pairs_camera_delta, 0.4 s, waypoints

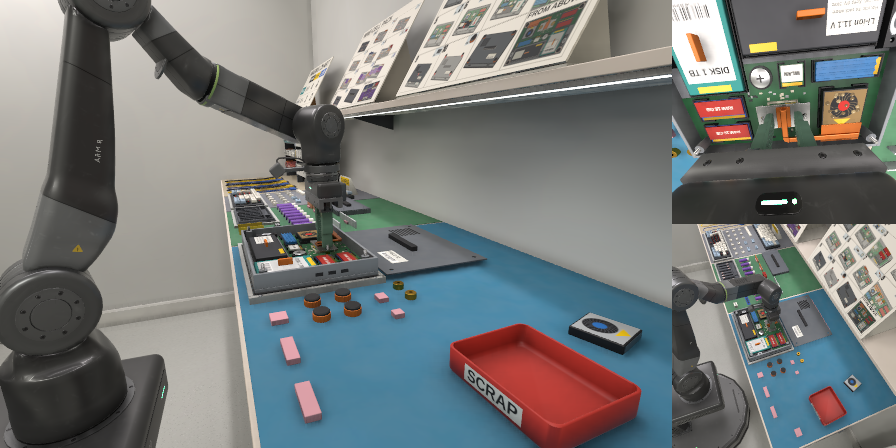R -23 30 754, 3 97 25, -30 -22 93, 28. Base. Camera 256, -3 -97 -24

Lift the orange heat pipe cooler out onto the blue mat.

position x=+0 y=-1 z=+0 rotation rx=+0.0 ry=-0.1 rz=+0.0 grip=-19 | base forward=+0 left=+0 turn_left=+0.0
